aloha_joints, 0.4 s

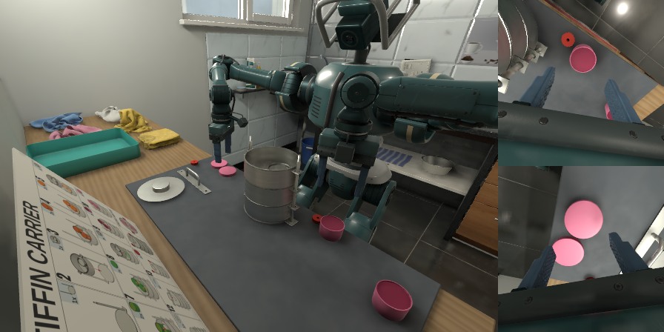R joints 115 63 -118 123 -84 79 -64, 375 -261 76, 0 0 -100, 86 51 0, 77. L joints 110 49 -97 122 -74 90 -88, 363 170 150, -1 0 -100, -33 94 0, 71. Torso joints 345. Base. Camera 815 368 433, -59 -66 -47, -75 66 1
[1.923, 0.857, -1.697, 2.134, -1.293, 1.569, -1.538, 0.64, 2.000, 1.104, -2.056, 2.148, -1.463, 1.383, -1.115, 0.70, 0.345, 0.000, 0.000, 0.000]

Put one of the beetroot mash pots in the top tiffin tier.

[1.808, 0.877, -1.774, 2.167, -1.455, 1.475, -1.814, 0.64, 2.000, 1.104, -2.056, 2.149, -1.463, 1.384, -1.115, 0.70, 0.345, 0.000, 0.000, 0.000]
